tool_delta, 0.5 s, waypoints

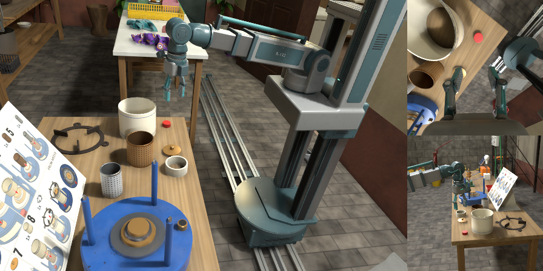R -59 473 968, -2 100 1, 72 0 69, 54. Camera 637, 6 55 83, 99 -10 0

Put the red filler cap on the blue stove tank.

R550516581500497522500
